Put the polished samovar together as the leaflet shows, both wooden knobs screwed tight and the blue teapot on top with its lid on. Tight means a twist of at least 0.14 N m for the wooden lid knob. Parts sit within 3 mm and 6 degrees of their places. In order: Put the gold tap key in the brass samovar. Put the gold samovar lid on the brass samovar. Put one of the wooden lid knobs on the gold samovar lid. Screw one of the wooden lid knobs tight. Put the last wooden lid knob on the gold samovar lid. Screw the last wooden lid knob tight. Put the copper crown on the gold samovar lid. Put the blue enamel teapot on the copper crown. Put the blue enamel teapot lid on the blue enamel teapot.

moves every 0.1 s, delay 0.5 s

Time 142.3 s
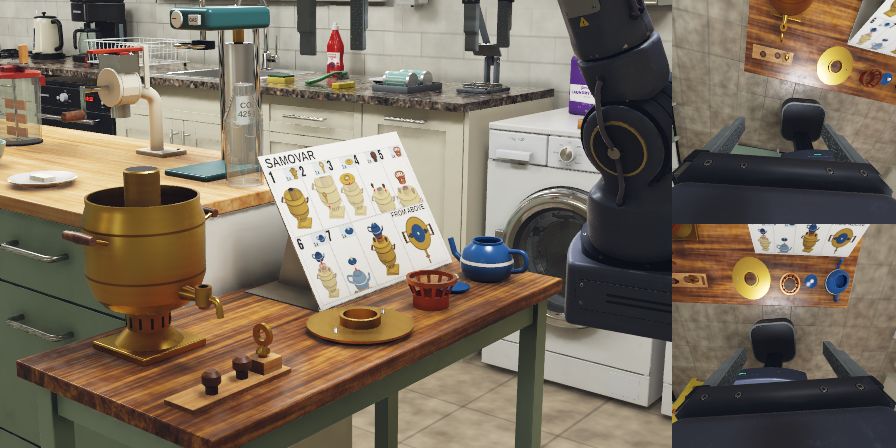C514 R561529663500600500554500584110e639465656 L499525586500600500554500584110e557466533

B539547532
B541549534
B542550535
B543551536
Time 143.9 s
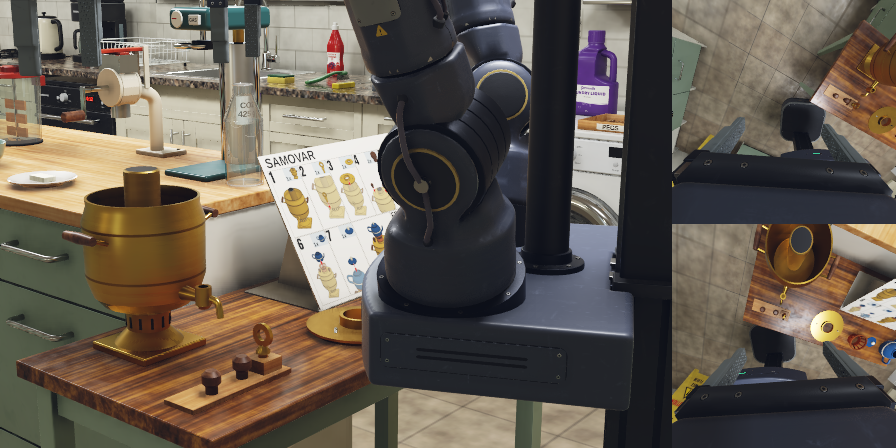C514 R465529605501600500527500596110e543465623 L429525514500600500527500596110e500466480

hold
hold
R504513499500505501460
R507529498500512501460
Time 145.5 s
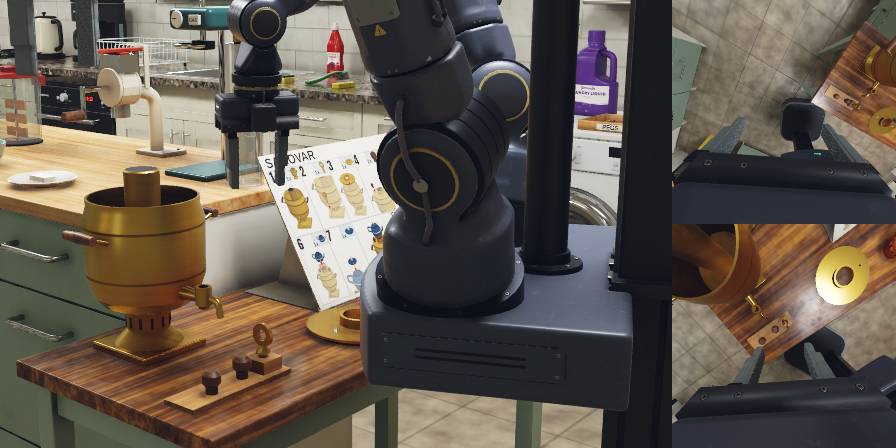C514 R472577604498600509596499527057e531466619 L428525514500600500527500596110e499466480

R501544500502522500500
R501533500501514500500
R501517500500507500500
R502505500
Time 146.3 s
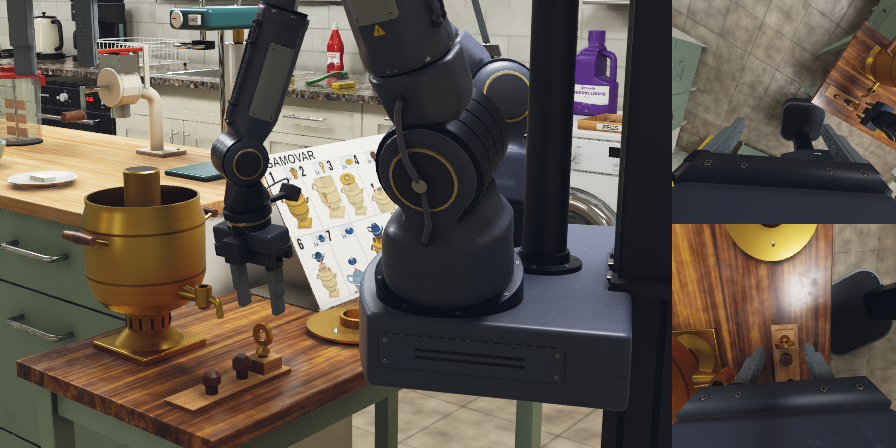C514 R473621604511598514578500437057e491488600 L428525514500600500527500596110e499466480

hold
R501499500
hold
R501499500
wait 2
R501508500
R501516501
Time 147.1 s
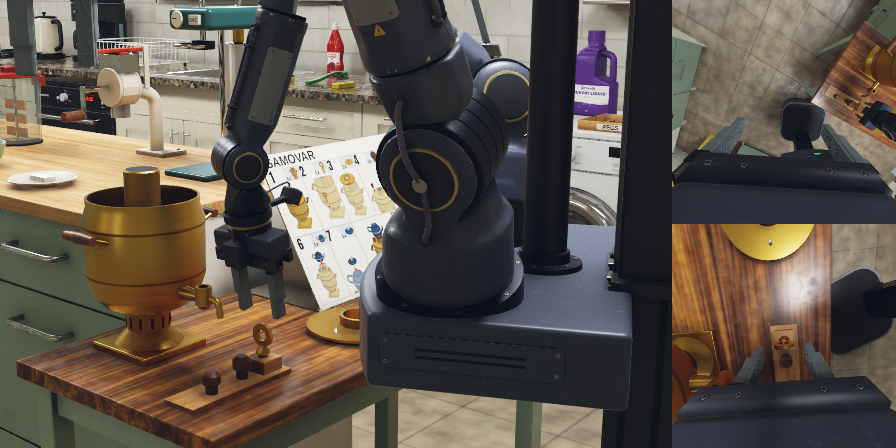C514 R473621604511599513578500437057e490489600 L428525514500600500527500596110e499466480

R502520501
R501519501
R501516500
R501511500
R502507500
hold
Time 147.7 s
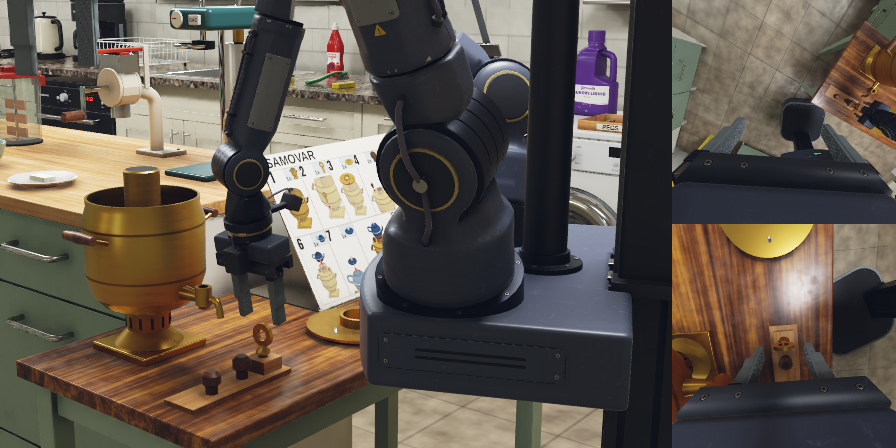C514 R473625604511598513578500437057e488491599 L428525514500600500527500596110e499466480

hold
hold
R501499500500501500460
R501499500500501500460
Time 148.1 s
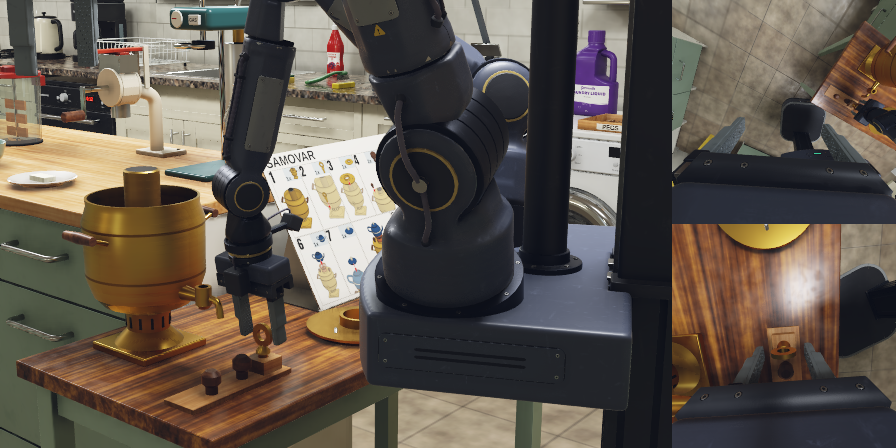C514 R473632604511598513578500437057e484497597 L428525514500600500527500596110e499466480

R500499501500500500460
hold
R501500500500500500460
R501500500500500500490
R501492500500500500490
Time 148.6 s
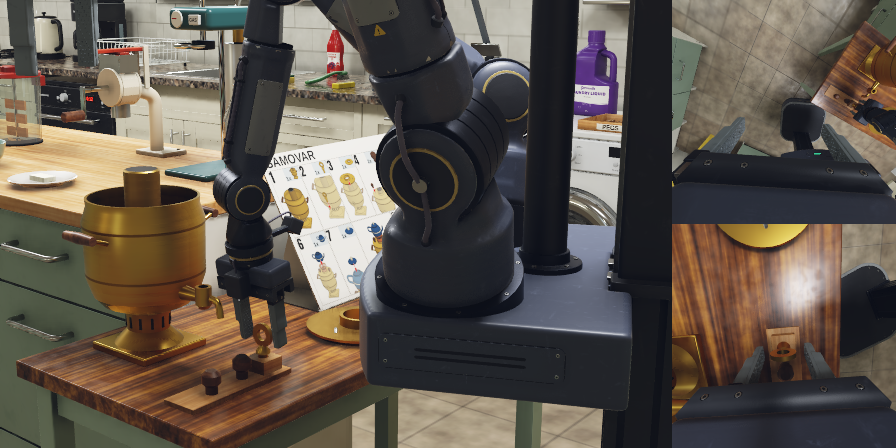C514 R473632604511598513577500436057e483498597 L428525514500600500527500596110e499466480

R501478500500500500490
R500465500500490501500
R497457501500472500500
R491458502500460500500
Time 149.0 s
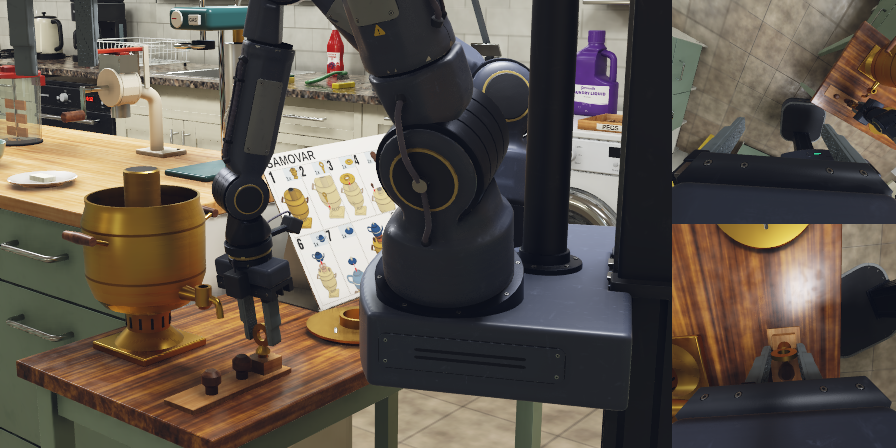C514 R473632604511598513577500436035e483498597 L428525514500600500527500596110e499466480

R485464503501455500500
R481472505501455500500
R476476506500454500500
R474480508500455500500
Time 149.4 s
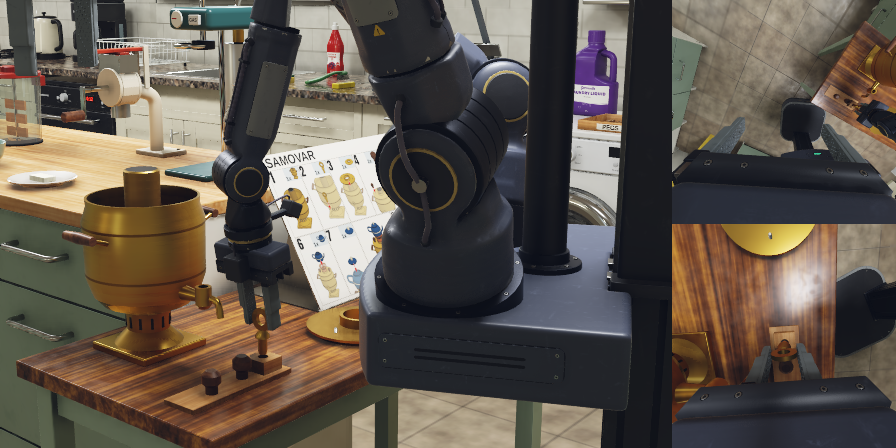C514 R473624604510599514581500441035e489491598 L428525514500600500527500596110e499466480

R471480510500454500500
R472485511500459500500
R476493512500468500500e502509527
R484498509501480500500e499509519
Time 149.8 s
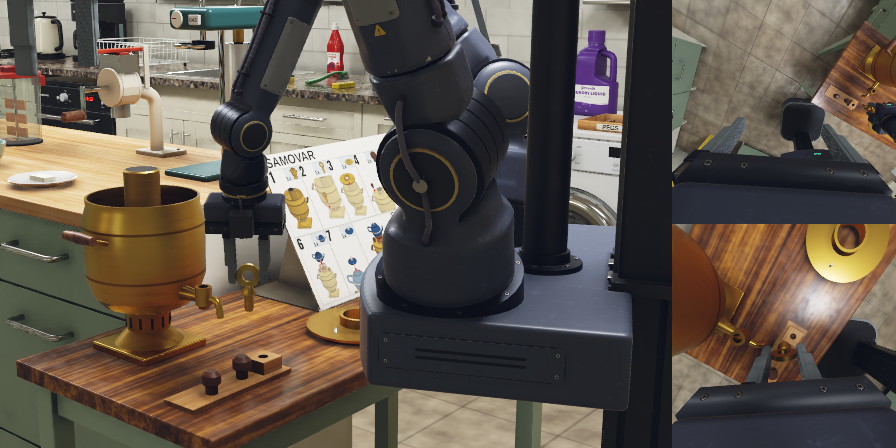C514 R467608605499598518600500503035e500480604 L428525513500600500527500596110e499466480

R493499504500491501500e499504508
Re499501501
hold
hold
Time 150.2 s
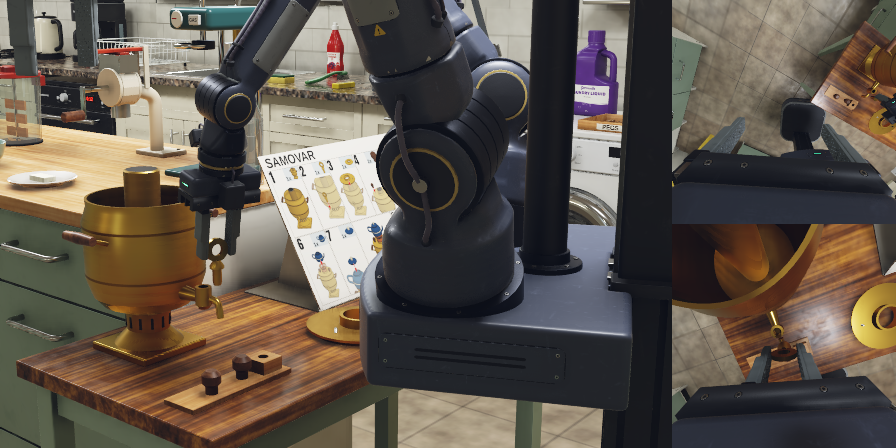C514 R454600609489599513577500564035e505479617 L428525514500600500527500596110e499466480

hold
hold
R501502499
R501504499
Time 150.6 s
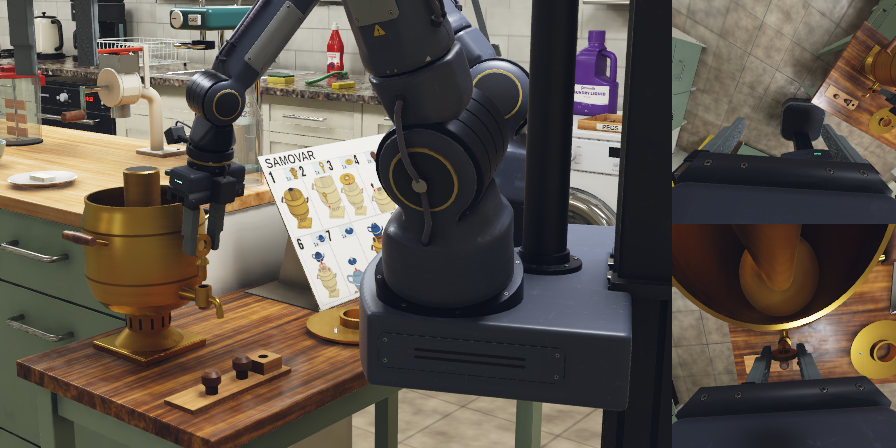C514 R450600612486598511564500577035e505481622 L428525514500600500527500596110e499466480

R501504500500500499500
R502504500
R501505500
R501505500
R501504500
R501504500
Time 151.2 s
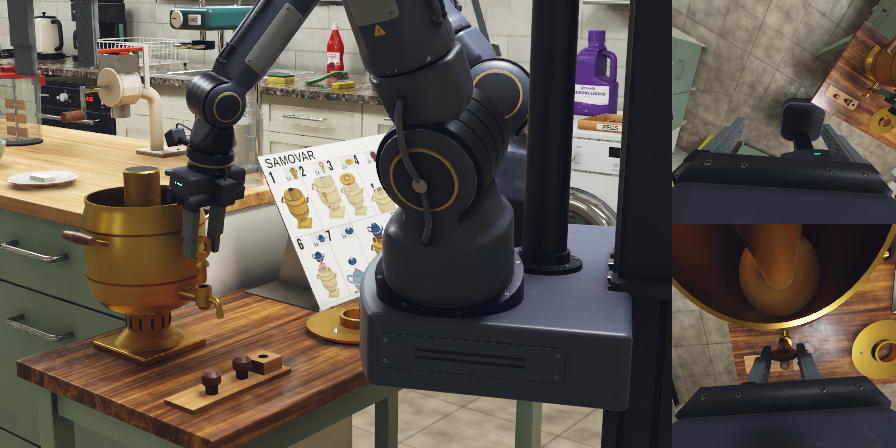C514 R450601612486598511564500577035e504482622 L428525514500600500527500596110e499466480

R501504500
R501504500
R501504500
R501504500
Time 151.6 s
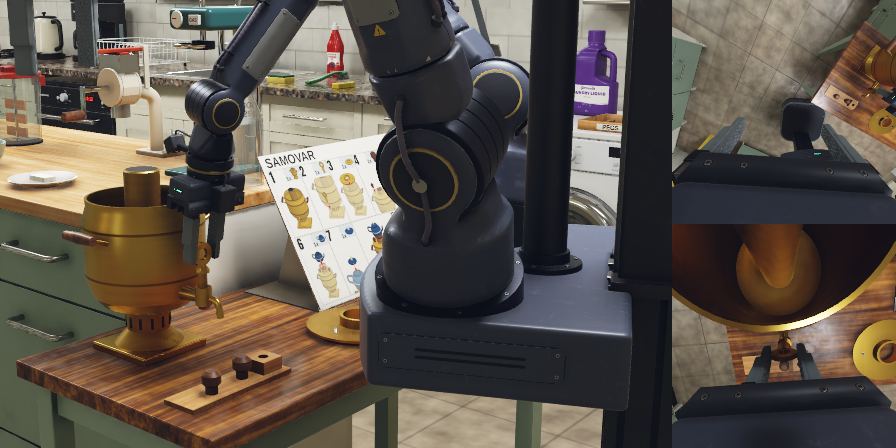C514 R450603612487599511564500577035e502483622 L428525514500600500527500596110e499466480

R501504500
R501505500
R501505500
R501504500
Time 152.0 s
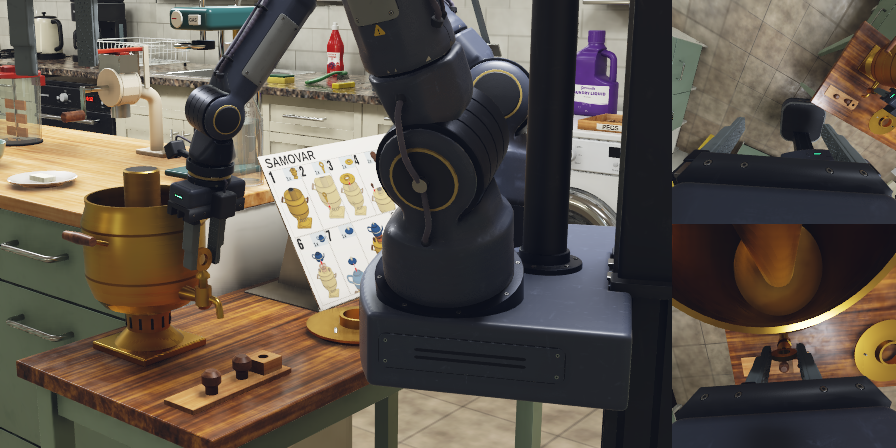C514 R450606612487599511564500577035e501484621 L428525514500600500527500596110e499466480

hold
hold
R501499500
hold
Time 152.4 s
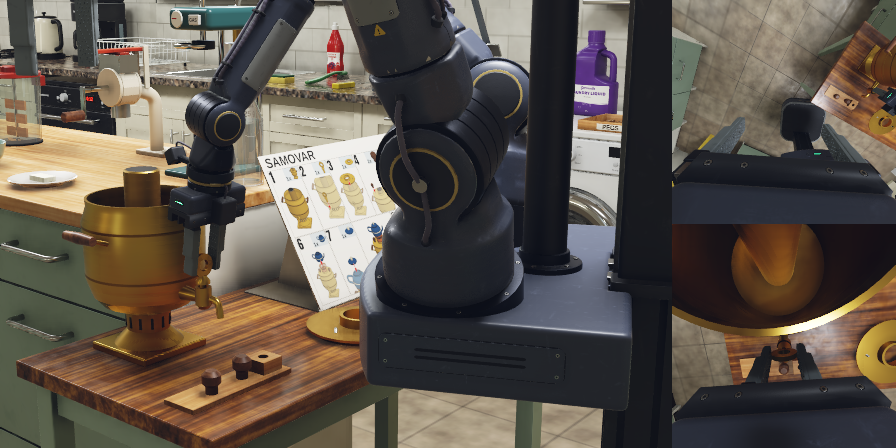C514 R450608612487599511564500577035e499486621 L428525514500600500527500596110e499466480

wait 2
R501499500500500500540
R501499500500500500540
R501499500500500500540
R501499500500500500540
R501499500500500500540
R501500500500500500540
hold
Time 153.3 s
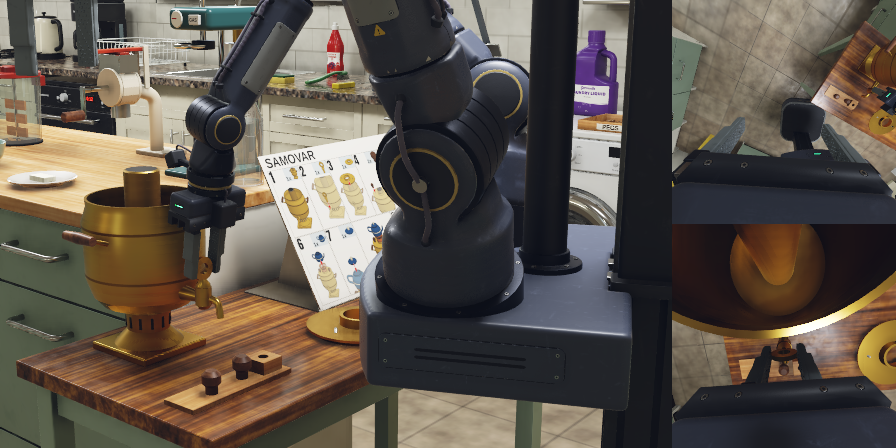C514 R450609612487599511564500577035e499486621 L428525514500600500527500596110e499466480

hold
hold
hold
R501494499
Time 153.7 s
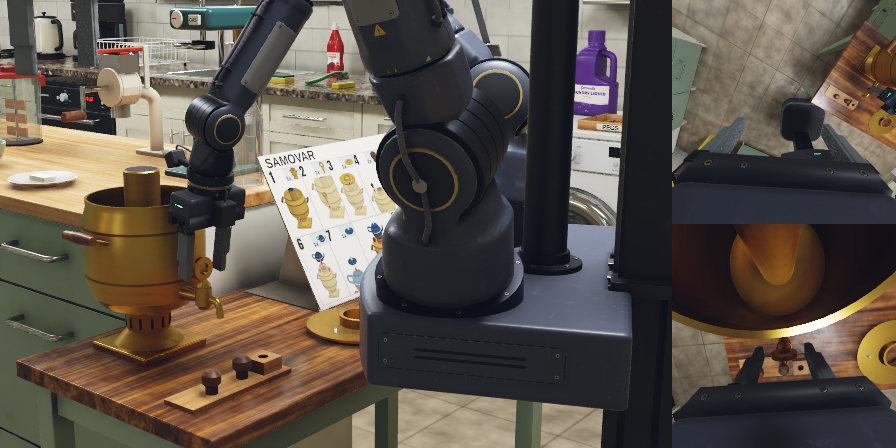C514 R450609612488599511564500577072e499486621 L428525514500600500527500596110e499466480

R503483497500500501500
R509473498500497501500
R522469504499488499500
R534474512499479498500
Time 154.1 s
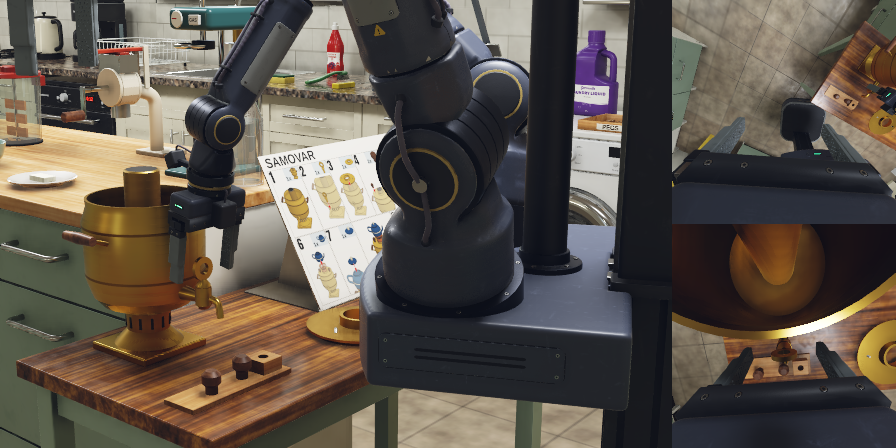C514 R450609612488599511564500577090e499486621 L428525514500600500527500596110e499466480

R545491522499469498500
R550507528499462497500
R549516529499458496500
R544518528500457496500
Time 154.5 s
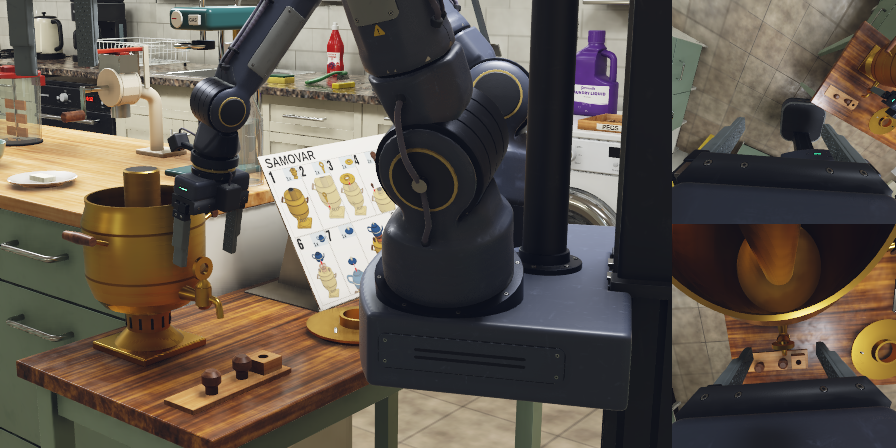C514 R452601611486599510561500579090e504482621 L428525513500600500527500596110e499466480

R541520528501456496500
R539522529501455496500
R539523529502456496500
R538525530503457497500e515518526
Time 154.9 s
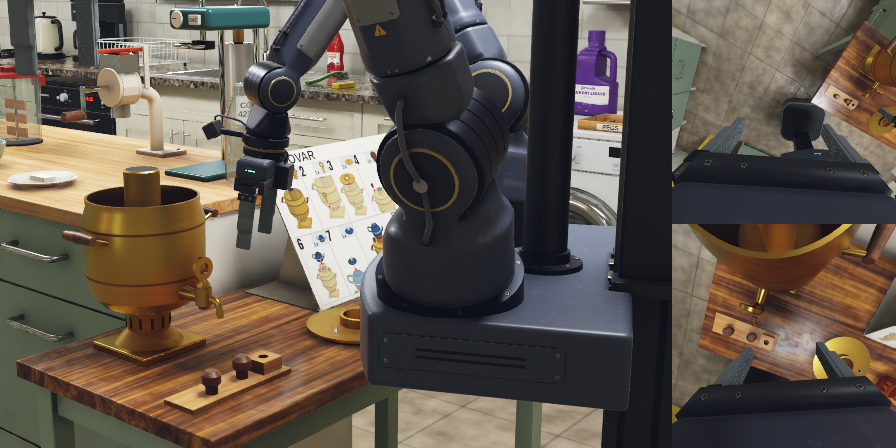C514 R474600623488599501509500600090e524477637 L429525514500600500527500596110e499466480

R537529531503456498500
R536532532503458498500
R531533529503464498500
R526534525503471499500
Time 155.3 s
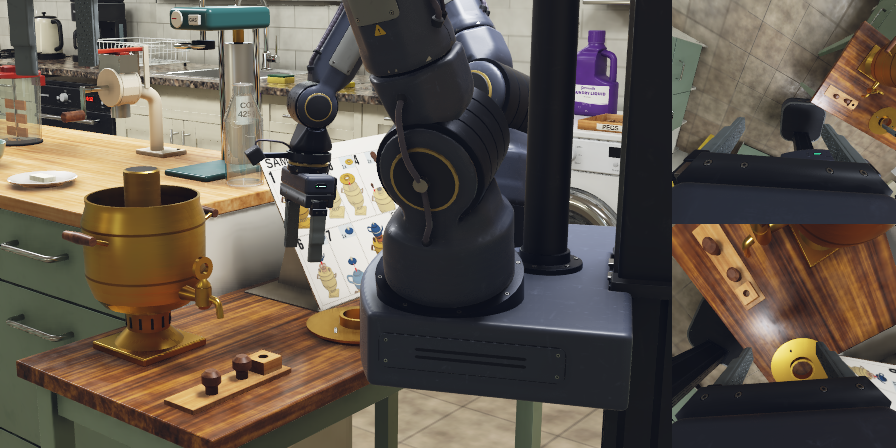C514 R489608634494600496453500588090e530481646 L428525514500600500527500596110e499466480

R516529516502480499500
R509522508501488499500
R504510502501495500500
R502502500
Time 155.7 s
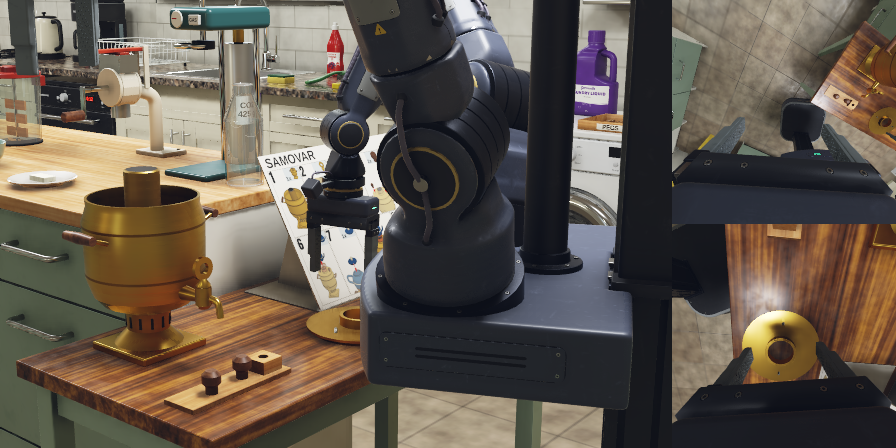C514 R504621647499600498410500543090e536490657 L428525514500600500527500596110e499466480

hold
hold
R499509500
R499519500
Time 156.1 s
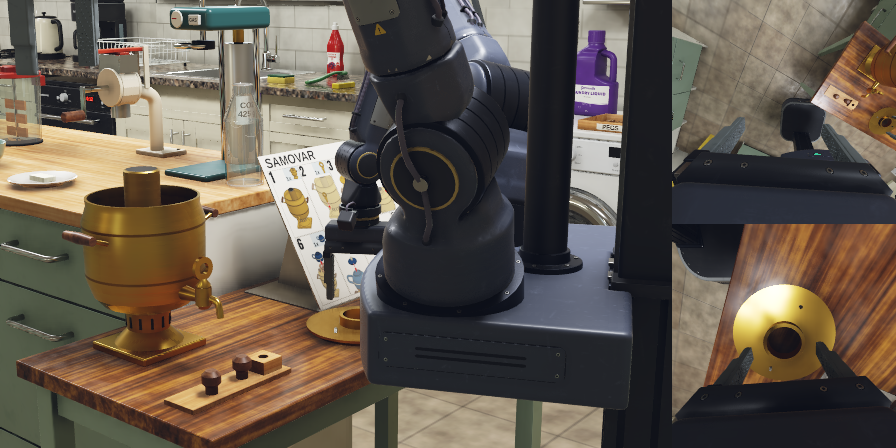C514 R510633653501600499402501517090e534500663 L428525514500600500527500596110e499466480

R499521499
R500515499
R501508499
hold
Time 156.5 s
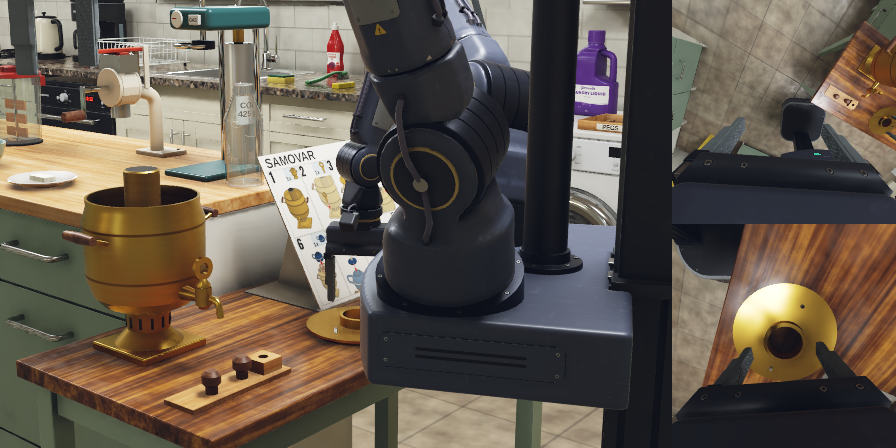C514 R510633654500600500401500517090e533500664 L429525514500600500527500596110e499466480

hold
hold
R501500499500500501460
R501500499500500501460
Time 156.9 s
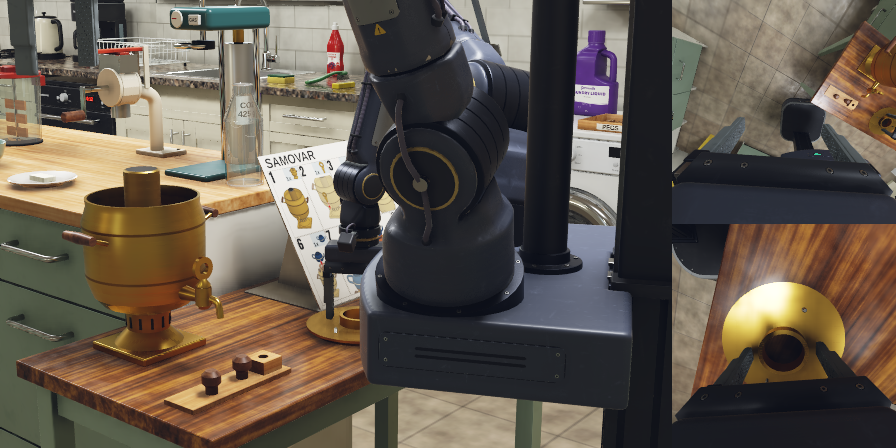C514 R510641653500600500401500517090e529507666 L428525514500600500527500596110e499466480

R501499499500500500460
hold
R500499500500500500460
R500500500500500500460
R500500500500500500490
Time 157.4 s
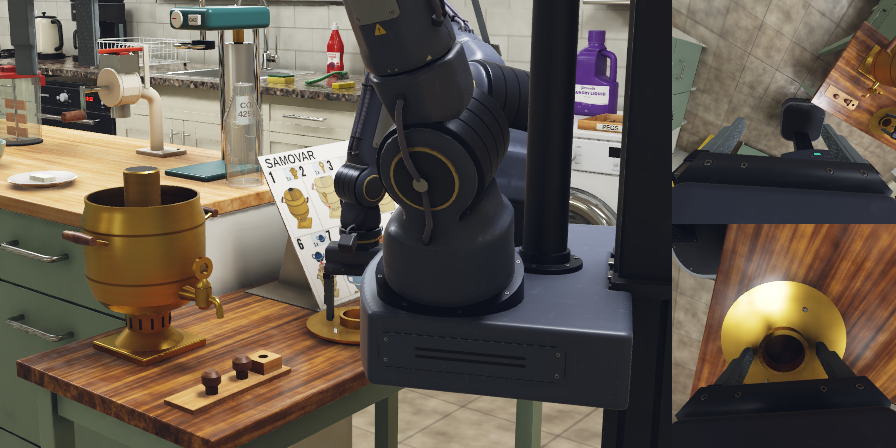C514 R510642654500600500401500517090e529508667 L428525514500600500527500596110e499466480

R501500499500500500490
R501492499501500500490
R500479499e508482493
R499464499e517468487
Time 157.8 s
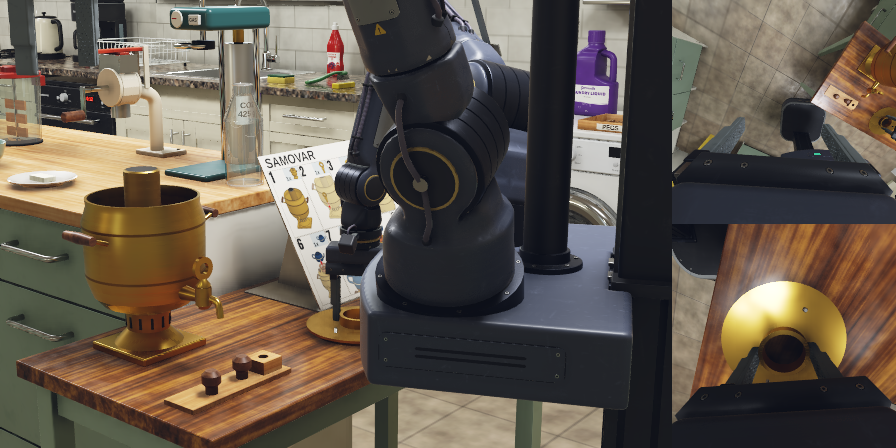C514 R510642653500600500401500517069e529508666 L428525514500600500527500596110e499466480

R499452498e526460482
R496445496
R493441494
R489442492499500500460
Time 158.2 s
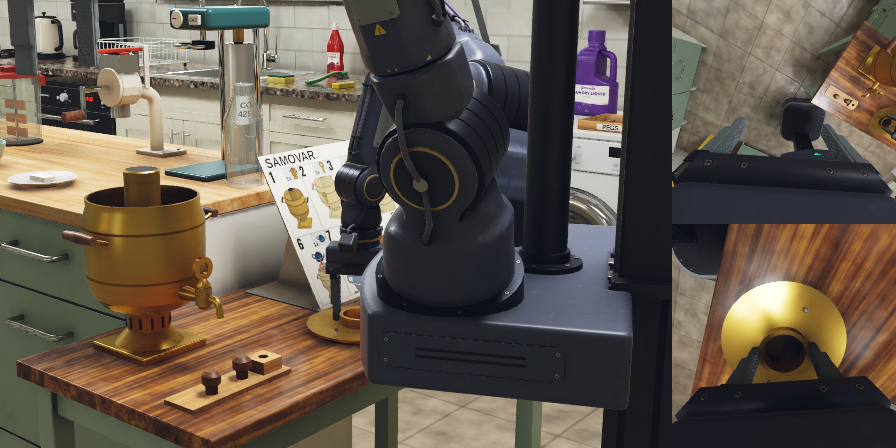C514 R510641654500600500401500517069e529507666 L428525514500600500527500596110e499466480

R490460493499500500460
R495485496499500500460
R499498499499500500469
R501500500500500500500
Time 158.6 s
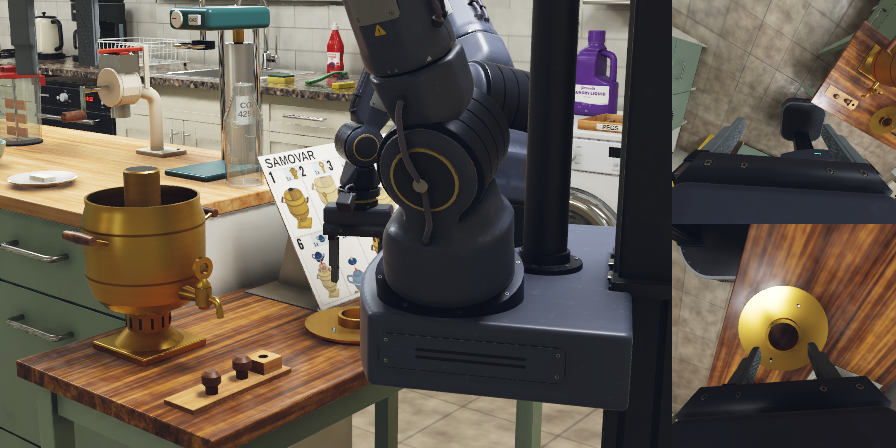C514 R509621653500600501401499517060e539491658 L429525514500600500527500596110e499466480

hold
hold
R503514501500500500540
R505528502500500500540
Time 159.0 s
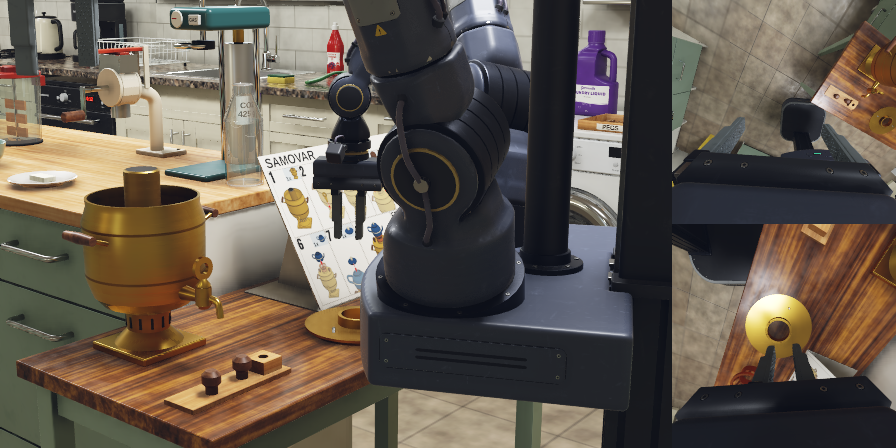C514 R505605651500600500401500517017e548480650 L428525514500600500527500596110e499466480

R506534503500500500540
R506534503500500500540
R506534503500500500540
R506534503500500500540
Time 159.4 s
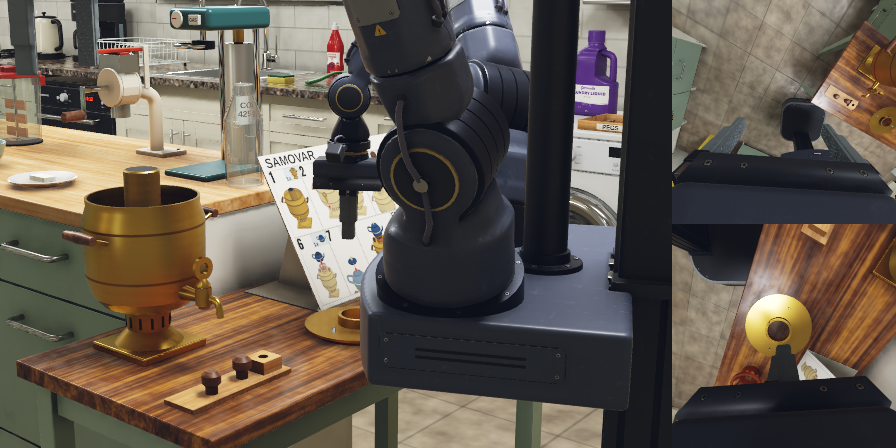C514 R505605651500600500401500517000e548480650 L428525514500600500527500596110e499466480

R506529502500500500540
R505523501500500500540
R503512501501500500531
hold
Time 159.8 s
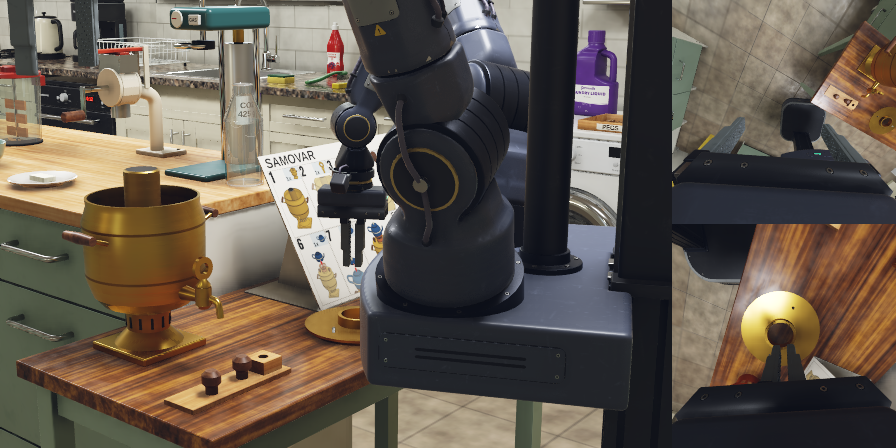C514 R507619652500600500401500517016e540489657 L428525514500600500527500596110e499466480

hold
hold
R501509500
R500519500e492518508
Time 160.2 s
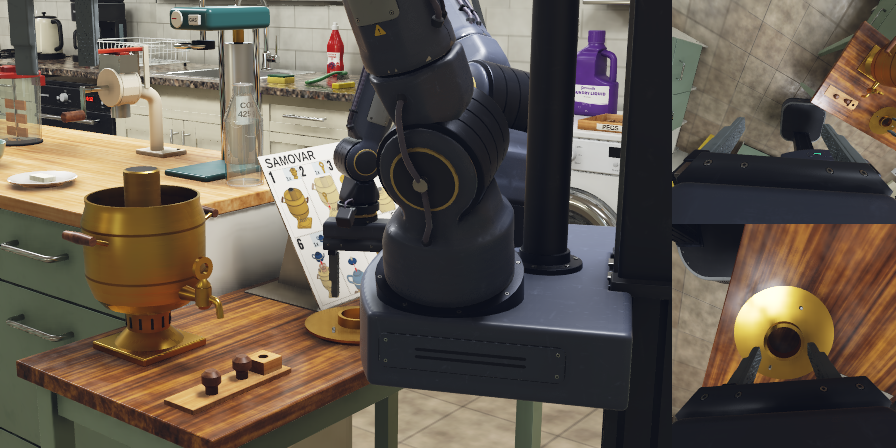C514 R509632653500600499401500517073e532499662 L428525514500600500527500596110e499466480

R500521500e492520509
R501516500500500501500e493515506
R501508499
R500502500500500500500
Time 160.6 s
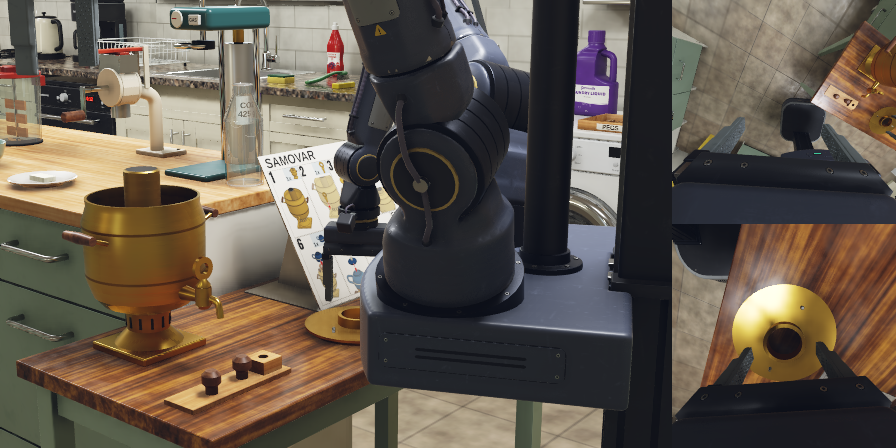C514 R509633654500600500401500517090e531499662 L429525514500600500527500596110e499466480

hold
hold
R501499499500500500460
R501499499500500500460
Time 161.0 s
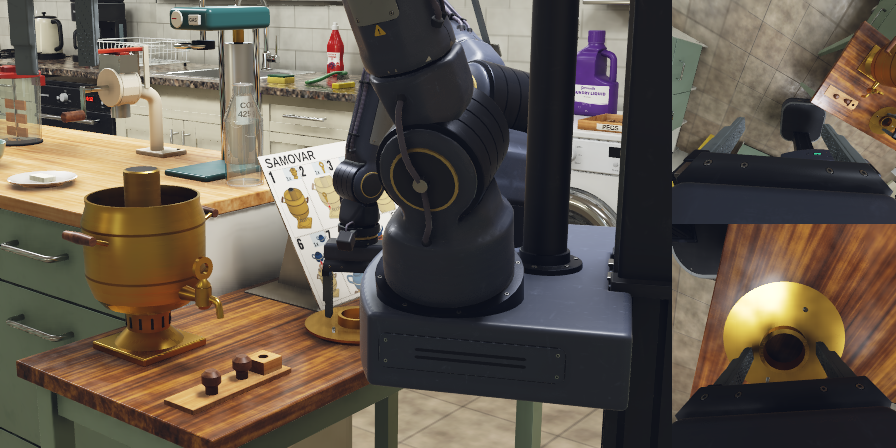C514 R509641654500600500401500517090e527507665 L428525514500600500527500596110e499466480

R501499499500500500460
hold
hold
R501500499500500500460
R501500499500500500490
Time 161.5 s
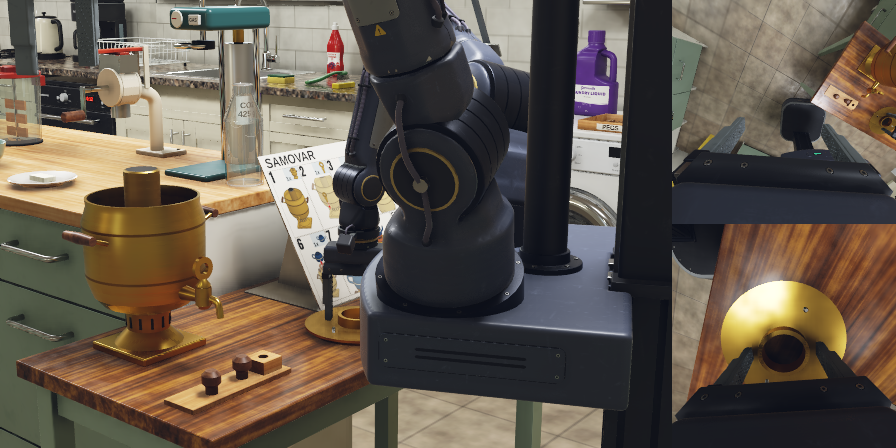C514 R509642654500600500401500517090e526507665 L428525514500600500527500596110e499466480

R501500499500500500490
R501499499500500500490
R501498499
R500494499
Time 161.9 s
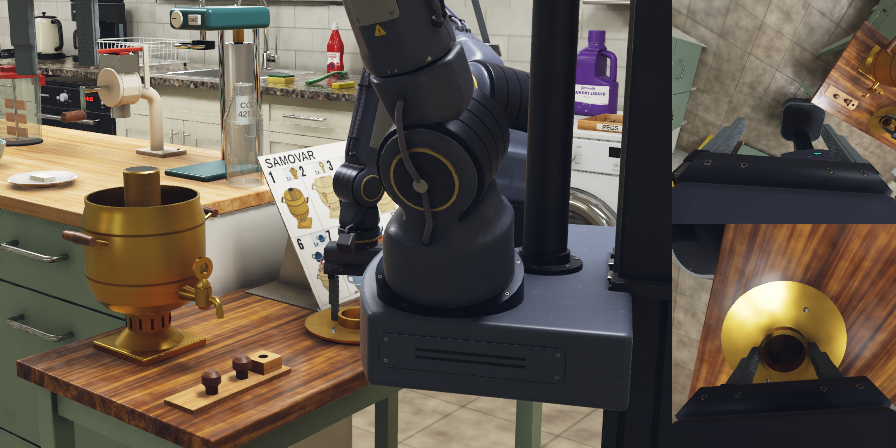C514 R509642654500600500401500517069e526507665 L428525514500600500527500596110e499466480

R500484499
R500473500
R498459501
R496448501
R492442501
R488442501
R483442501
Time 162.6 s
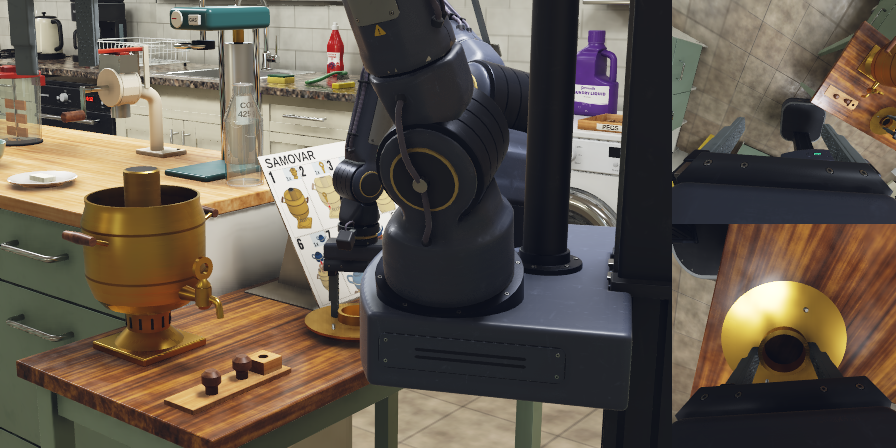C514 R509639654500600499401500517069e527505664 L428525514500600500527500596110e499466480

R478443501
R472446501500499501500
R467448501
R462452500
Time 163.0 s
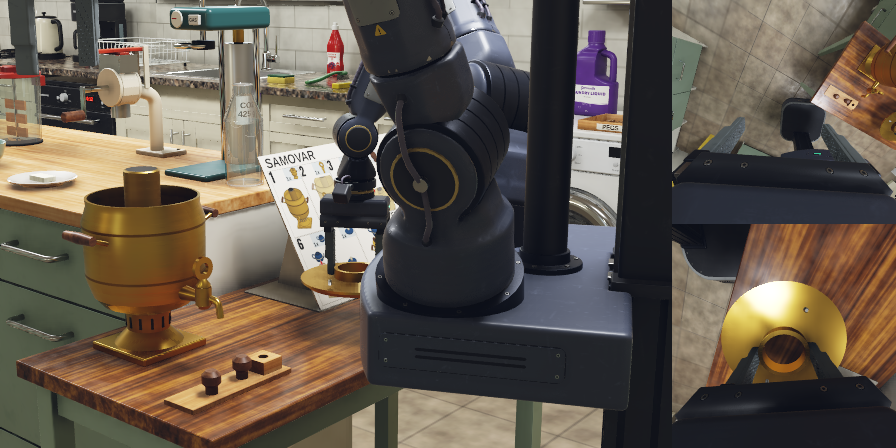C514 R507618655500600500401500517069e541489657 L429525514500600500527500596110e499466480

R457455498
R455461495
R451464492e478509509
R448469490
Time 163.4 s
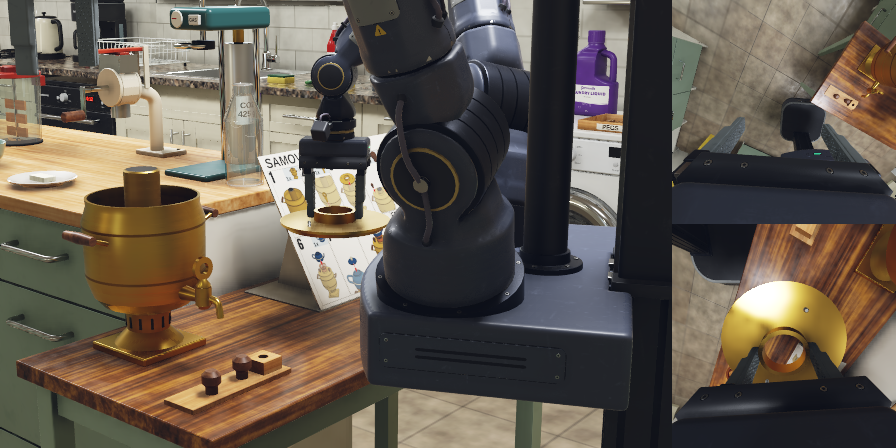C514 R498594655500600500401500516069e549477646 L428525514500600500527500596110e499466480

R448473488
R447478484
R445481480
R446486477
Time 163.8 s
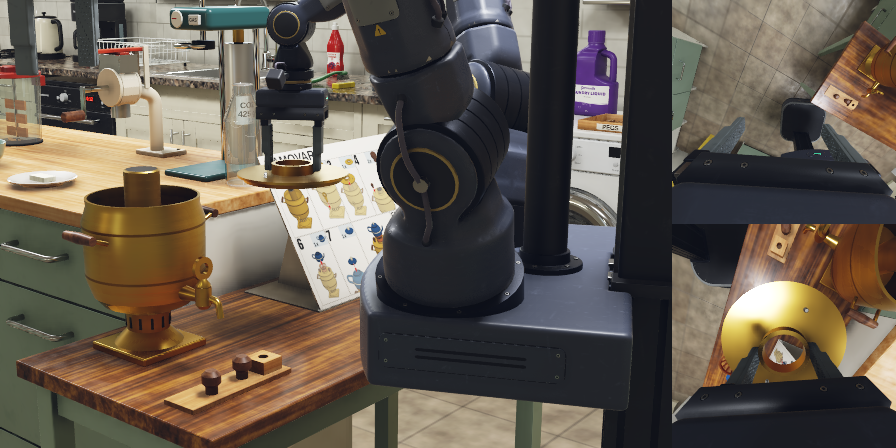C514 R480575654500600499401500516069e546476644 L428525514500600500527500596110e499466480

R447490474
R452498473500499501500
R459505474
R472512480
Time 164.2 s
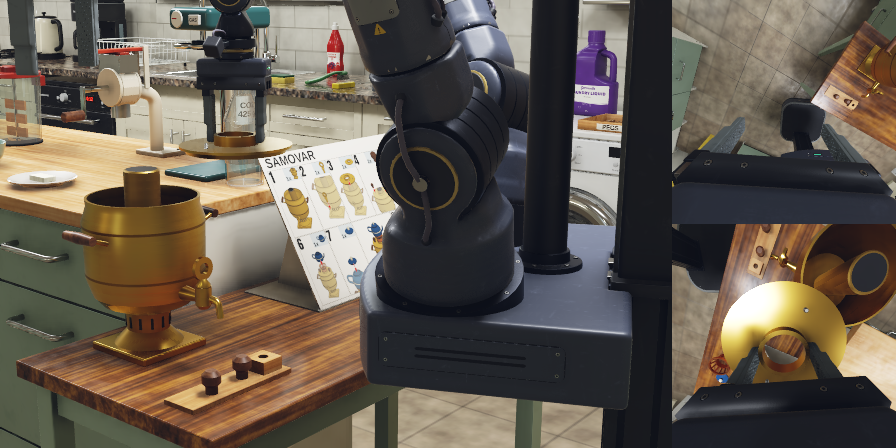C514 R457564649500600499401500516069e532482647 L428525514500600500527500596110e499466480

R484516488
R495511496
R499503498500500500500
hold
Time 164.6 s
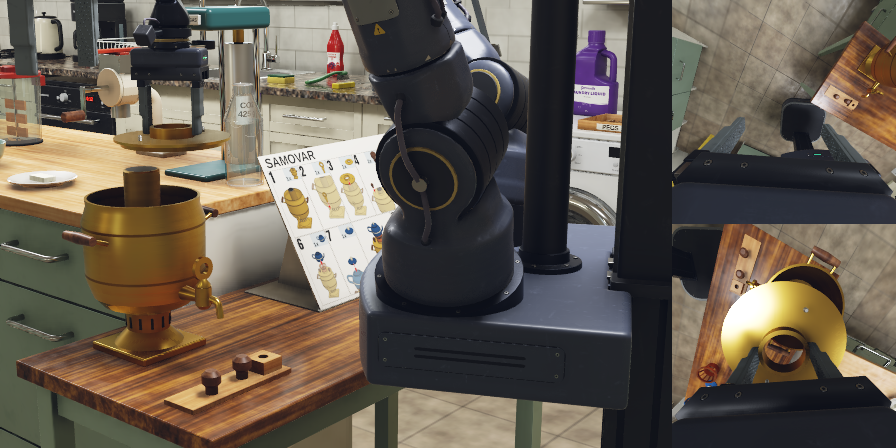C514 R434560638500600499401500516069e511490644 L428525514500600500527500596110e499466480

hold
R502499500
R502501500
R501502500500501501500
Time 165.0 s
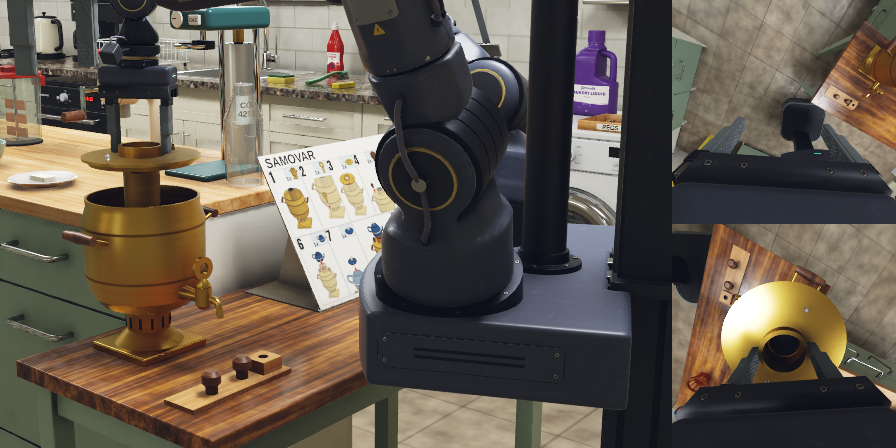C514 R425567632500600500401500515069e502496640 L428525514500600500527500596110e499466479

R501503500
R501503500
R501504500
R501504499
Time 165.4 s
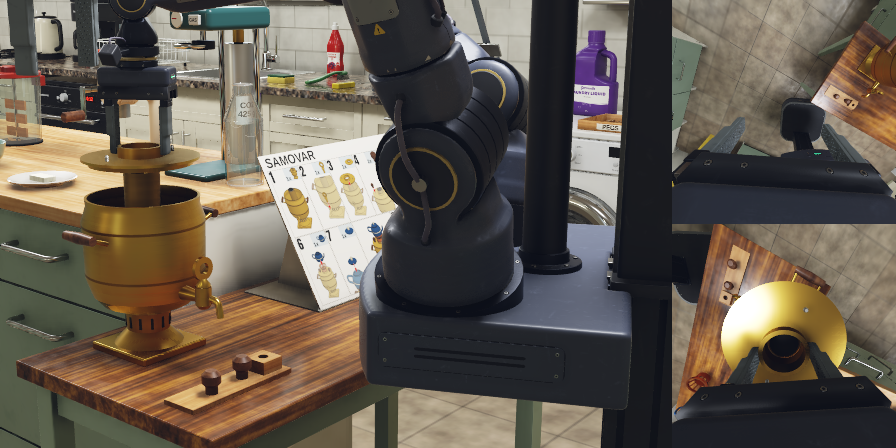C514 R425567632500600500401500515069e502496640 L428525514500600500527500596110e499466480

R501503499
R502503500
R502503500
R501503500
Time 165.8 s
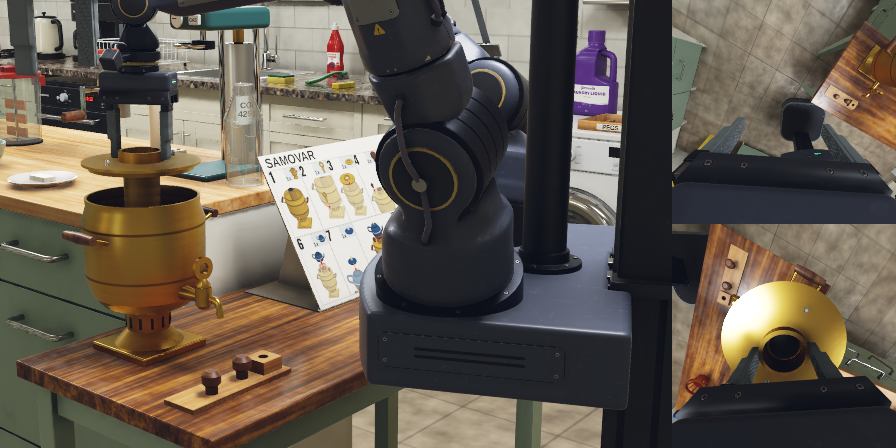C514 R425569632499600500401499516069e502496641 L428525514500600500527500596110e499466480

R500503500
R501504500
R501503500
R501503500
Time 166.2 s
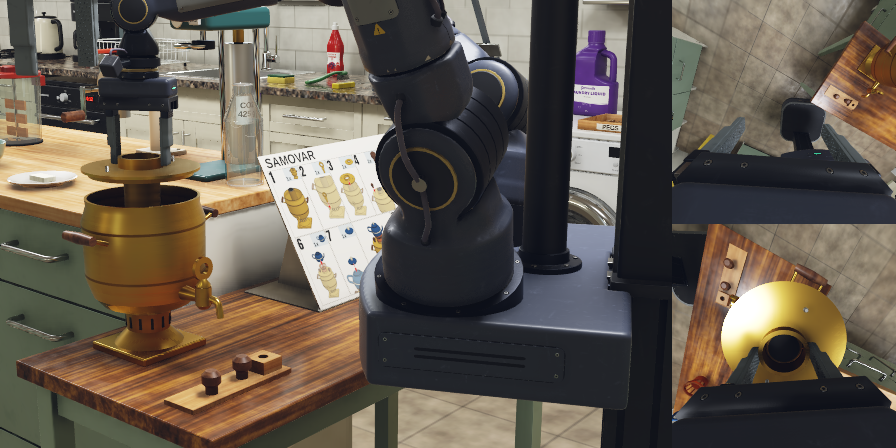C514 R425571632499600500401499516069e502497641 L428525514500600500527500596110e499466480

R501503499
R502503499
R501503500
R501504500
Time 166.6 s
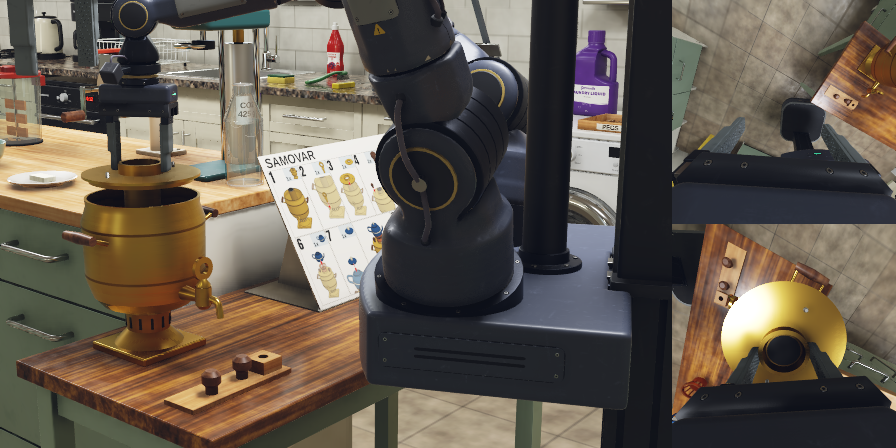C514 R425573632499600500401499516069e502498641 L428525514500600500527500596110e499466480

R501504499
R501503499
R501503500
R501503500
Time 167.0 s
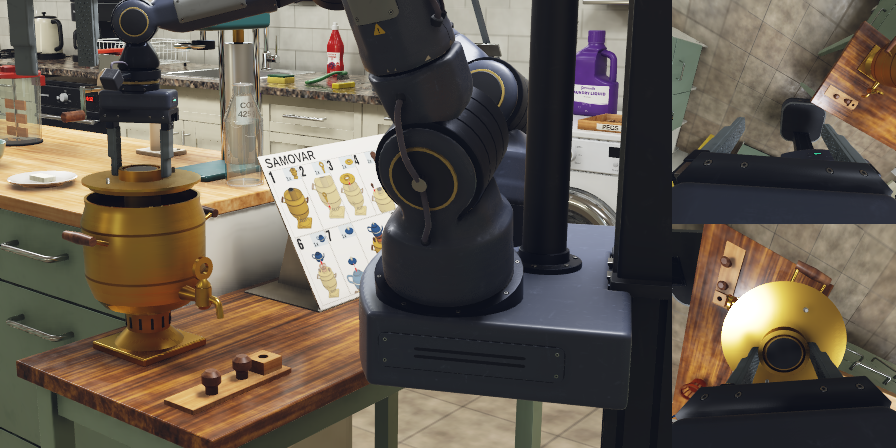C514 R425576632499600500401499516069e501498642 L428525514500600500527500596110e499466480

R501503499e498506502
R501503499
R501503500
R501502500
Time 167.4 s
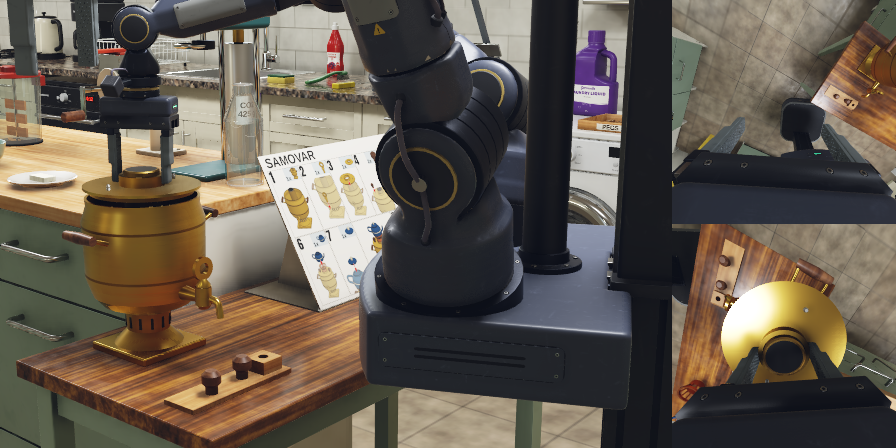C514 R425578632499600500401499516069e501499642 L428525514500600500527500596110e499466480

R501501500
hold
hold
R501500499501500501513
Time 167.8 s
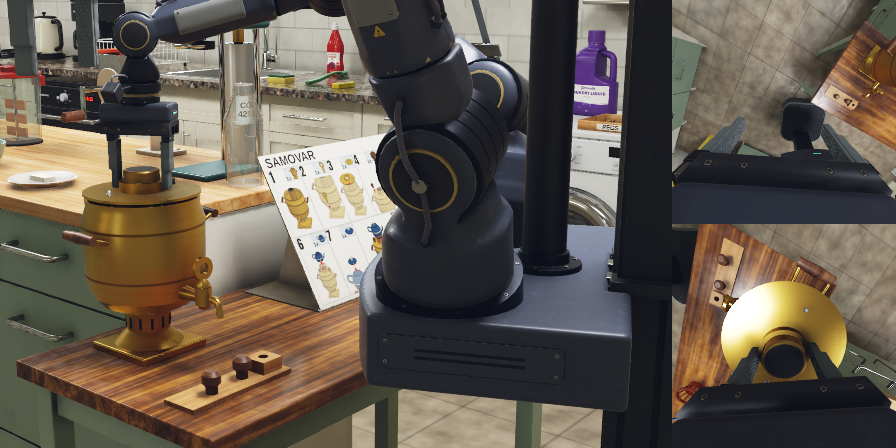C514 R425580632499600500401499516069e500501643 L428525514500600500527500596110e499466480

hold
hold
hold
hold
